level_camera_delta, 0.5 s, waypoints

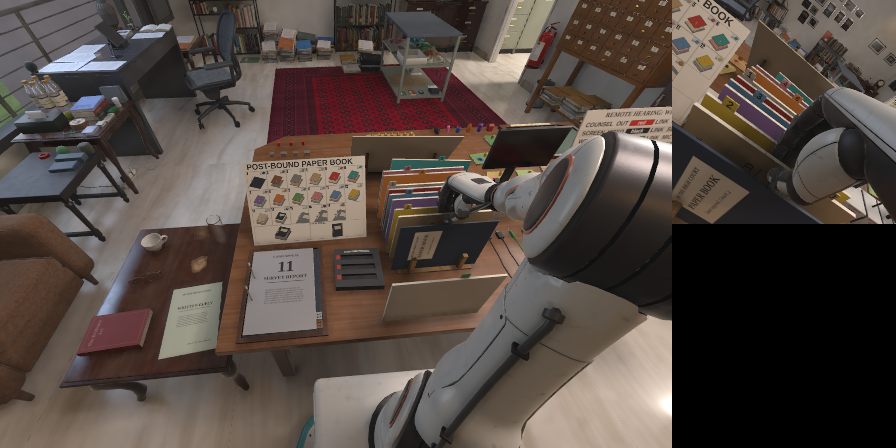R 333 589 590, -4 98 21, -16 -22 96, 11, tips 21 50 176, 30 84 178, 6 80 176, -18 85 173, -39 88 155. Base. Camera 802, 0 73 68, 100 0 0

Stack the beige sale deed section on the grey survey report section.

R499505500499500500494t500501500i500490500m500501502r500490500l500491500 B500500500
